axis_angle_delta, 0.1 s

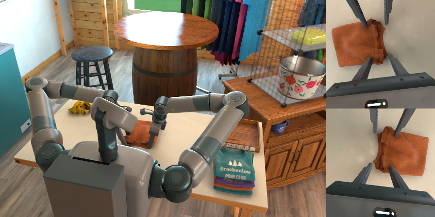R 514 -26 36, 9 25 -96, 99 2 10, 65. L 512 110 35, 11 -24 -97, -99 -2 -10, 65. Base. Camera -658 -340 1045, 82 18 -55, 23 -97 2

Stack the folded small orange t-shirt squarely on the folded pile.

right position: 0.0 0.1 -1.0; rotation: 0.75 -0.63 0.21 0.1
left position: 0.0 0.0 -0.9; rotation: -0.78 -0.14 0.61 0.1
base: 0.0 0.0 0.0
